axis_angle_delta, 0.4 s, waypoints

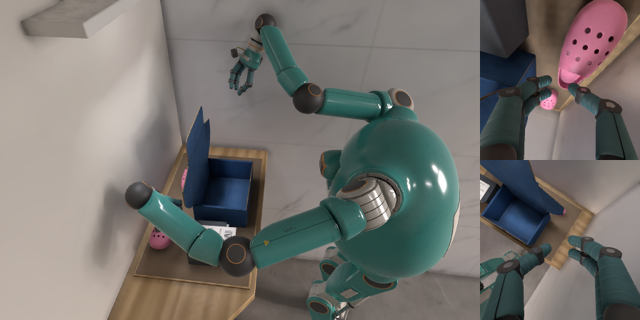R 561 -95 352, 28 33 -90, 83 -56 6, 25, tips 0 -22 145, 12 21 146, -12 21 146. L 586 337 101, 13 -50 -86, 84 52 -17, 25, tips 0 22 146, 12 -21 147, -12 -21 147. Base. Camera 60 828 901, 36 -67 -65, -88 -47 0

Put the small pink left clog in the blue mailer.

right position: 0.0 0.0 0.1; gripper: 2.6; thumb: 0.0 -0.1 0.0; index: 0.0 0.1 0.0; middle: 0.0 0.1 0.0
left position: 0.5 -2.8 -4.0; rotation: 0.95 0.16 -0.26 7.1; gripper: 2.5; thumb: 0.0 0.0 0.0; index: 0.0 0.0 0.0; middle: 0.0 0.0 0.0
